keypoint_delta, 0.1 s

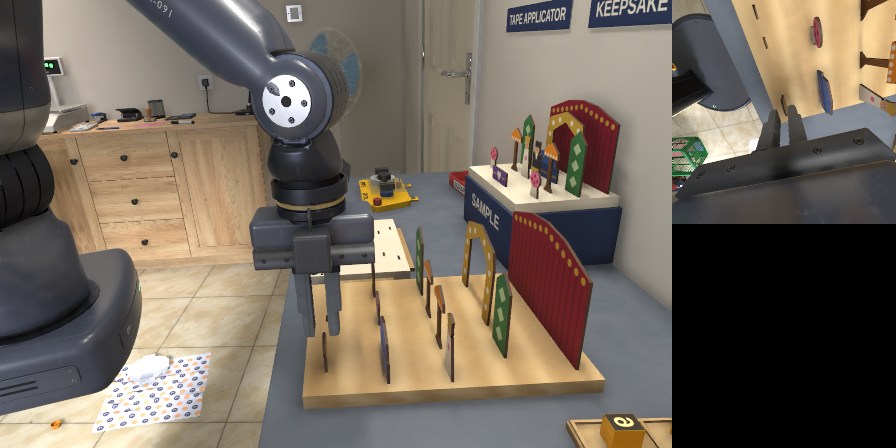R -32 264 391, 0 100 -1, 100 0 1, 14. Base. Camera 336, -2 37 93, 100 7 0

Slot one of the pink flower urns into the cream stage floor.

R500504500 B500500500
